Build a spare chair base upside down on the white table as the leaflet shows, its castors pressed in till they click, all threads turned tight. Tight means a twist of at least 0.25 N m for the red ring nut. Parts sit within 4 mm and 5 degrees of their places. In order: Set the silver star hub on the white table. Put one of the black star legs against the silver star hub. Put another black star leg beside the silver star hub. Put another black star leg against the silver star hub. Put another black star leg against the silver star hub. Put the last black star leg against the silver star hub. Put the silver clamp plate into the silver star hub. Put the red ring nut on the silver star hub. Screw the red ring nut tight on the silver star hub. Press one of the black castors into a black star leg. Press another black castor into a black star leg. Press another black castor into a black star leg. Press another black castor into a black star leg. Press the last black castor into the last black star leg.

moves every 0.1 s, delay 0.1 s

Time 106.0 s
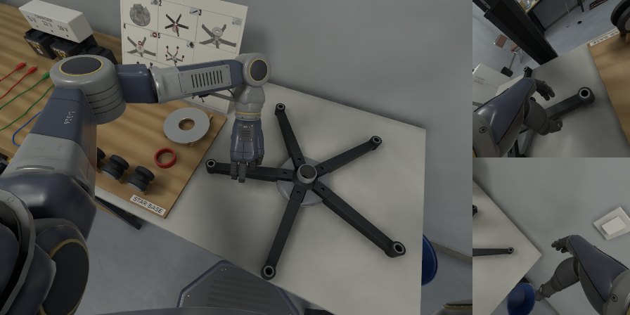C558 R624567325500600500515500599096t515488623i521606624m504606625r487607622l472604602e631568243 L503633329500600500504500600052t515487624i523420625m506420626r490459566l479461559e439570327 E509558

L465490527500474500500e463496490
L464494528500469500500e462500487
L464496527500468500500e463499485
L465498526500469500500e467500484
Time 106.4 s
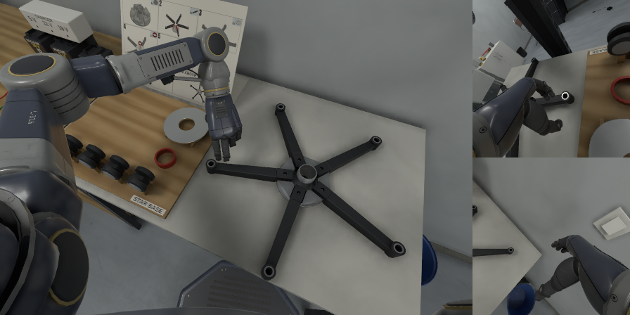C558 R624567325500600500515500599096t515488623i521606624m504606625r487607622l472604602e631568243 L489628341500600500469500595052t515487624i523420625m506420626r490460566l479461560e424568323 E509558

L465499527500469500500e471501484
L465500527500469500500
L465501527500469500500
L465502527501469500500e478502483
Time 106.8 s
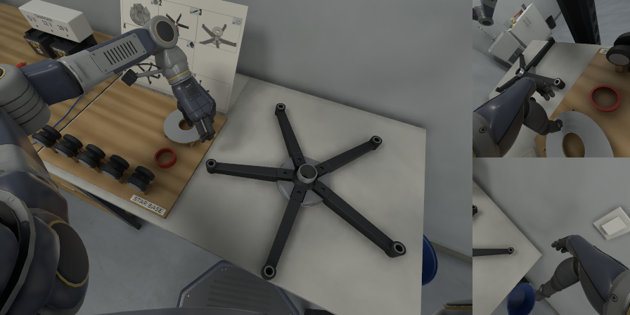C558 R624567325500600500515500599096t515488623i521606624m504606625r487607622l472604602e631568243 L473627353500600499428500569052t515487624i523420625m506420626r490460566l479461560e410568315 E509558

L466503526501470500500e482500486
L469505524501476500500
L473508521500483500500
L480511516500491500500
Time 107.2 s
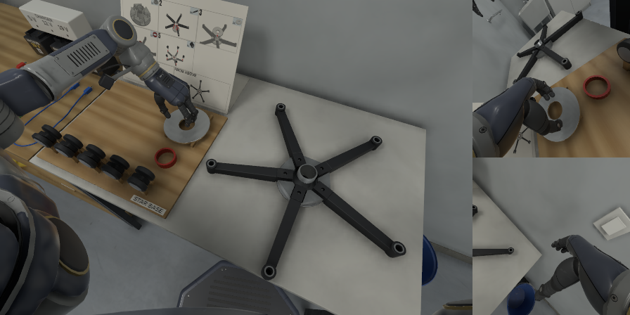C558 R625567325500600500515500599096t515488623i521606624m504606625r487607622l472604602e631568243 L459629365500600500405500532052t515487624i523420625m506420626r490460566l479461560e402569308 E509558

L487512509501497500500
L494507503501499501500
L498502500
hold
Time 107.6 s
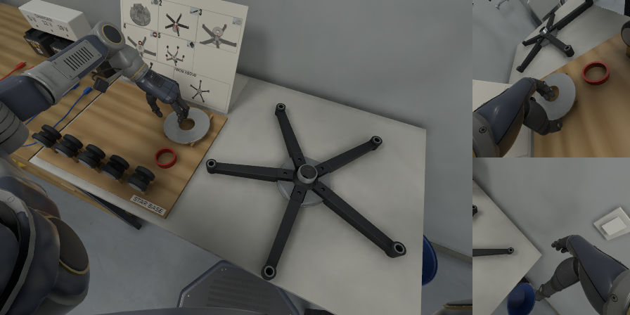C558 R625567325500600500515500599096t515488623i521606624m504606625r487607622l472604602e631568243 L452633369500600500403500523052t515487624i523420625m506420626r490460566l479461560e402572308 E509558

hold
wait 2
L501499499
hold
hold
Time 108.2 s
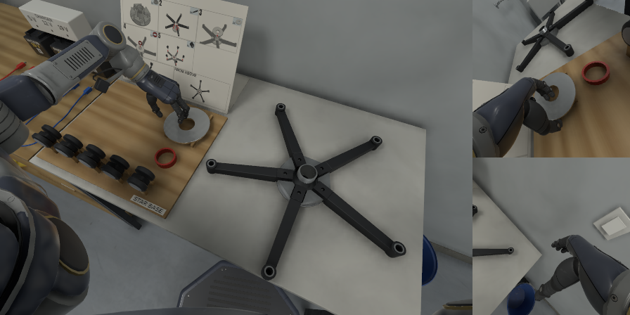C558 R624567325500600500515500599096t515488623i521606624m504606625r487607622l472604602e631568243 L452633369500600500403500523052t515487624i523420625m506420626r490460566l479461560e403572308 E509558

hold
L500504499
L500508499
L500509499
L500508499
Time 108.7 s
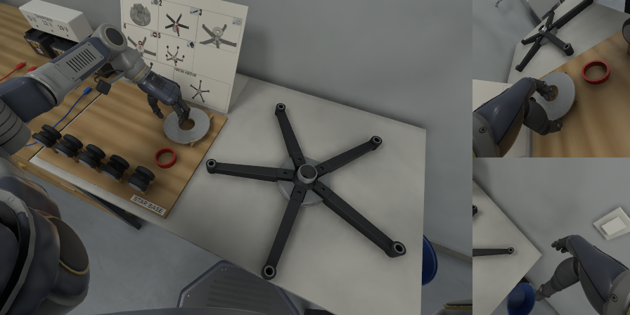C558 R624567325500600500515500599096t515488623i521606624m504606625r487607622l472604602e631568243 L453635369500600500403500523052t515487624i523420625m506420626r490460566l479461560e403573308 E509558

L500506499
L499505499e502500502
hold
hold
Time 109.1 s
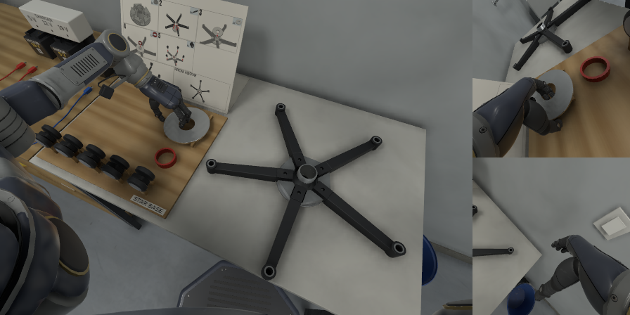C558 R624567325500600500515500599096t515488623i521606624m504606625r487607622l472604602e631568243 L453638369500600500403500523052t515487624i523420625m506420626r490460566l479461560e403574308 E509558

hold
Lt500491500i500508500m500509500
Lt500488500i500512500m500512500
Lt500492500i500508500m500501499
Lt501491498i500501499m500502498r500500499l500500499
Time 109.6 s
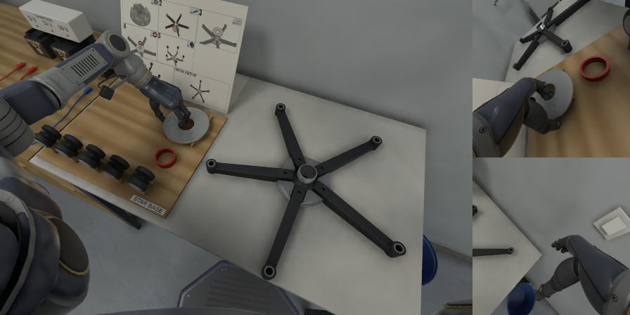C558 R624567325500600500515500599096t515488623i521606624m504606625r487607622l472604602e631568243 L453638369500600500403500523043t515483625i524425625m506424626r490460566l479461560e403574308 E509558

Lt502474493i499508498m500509496r500500497l500500497
Lt504460486i498517496m499518494l501500497
Li498519496m499519494r500500497
Lt504461485i498523494m499523492r500500497l501499497
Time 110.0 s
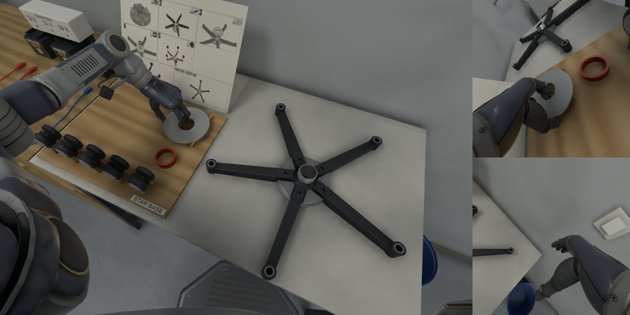C558 R625567325500600500515500599096t515488623i521606624m504606625r487607622l472604602e631568243 L452639369500600500403500523040t515479624i523425625m506423625r490460563l479461557e403574308 E509558

hold
Lr500500497
Lm499522493r500500497l500500498
L500495499
L500489499r499499498l500500498
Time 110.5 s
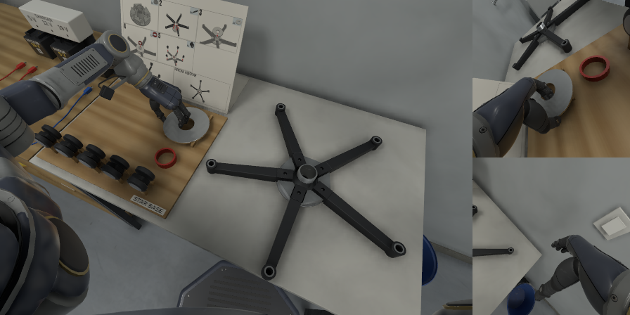C558 R624567325500600500515500599096t515488623i521606624m504606625r487607622l472604602e631568243 L453638369499600500403499523039t515479624i523426625m507424625r491460559l479460554e403574308 E509558

L501483498
L503478497
L509474494500500499500r500499499l500499499e497488500
L515473491e497487500
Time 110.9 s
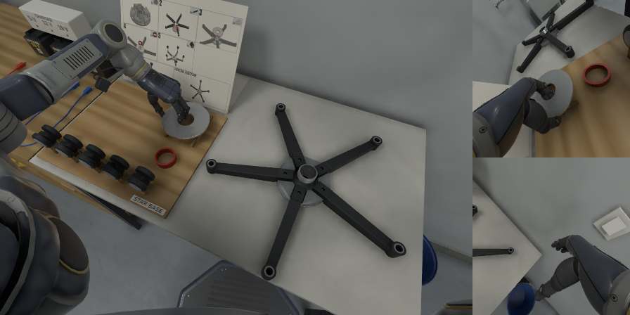C558 R625567325500600500515500599096t515488623i521606624m504606625r487607622l472604602e631568243 L454631369499600500403499523039t515479624i523426625m507424625r490459558l479460552e402571308 E509558

L523475486e498487501
L531478482m498522492r500499499l500499499e499489501
L538483478e501493502
L543487475e503495503
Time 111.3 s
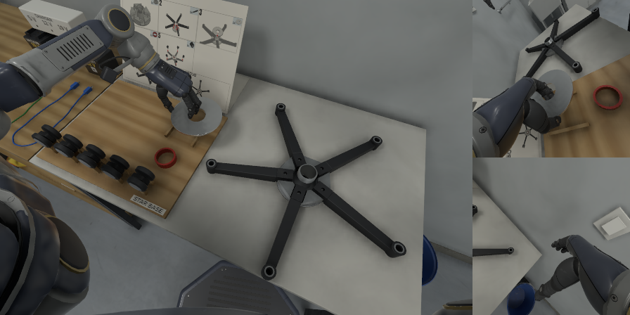C558 R625566325500600500515500599096t515488623i521606624m504606625r487607622l472604602e631567243 L468620361499600500403499523039t515479624i523426625m507424625r490458556l478458551e401564308 E509558

L547491473e507495507
L548495472e511498510
L548498471e514499512
L549498472e517497514
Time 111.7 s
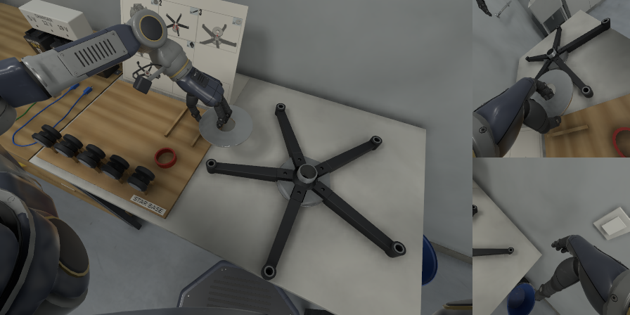C558 R624567325500600500515500599096t515488623i521606624m504606625r487607622l472604602e631568243 L487618351499600500403499523039t515479624i523426625m507424625r490458556l478458551e403563310 E509558

L549499472e521495516
L548498472e525495517
L547499472e528497517
L546501473e531496517
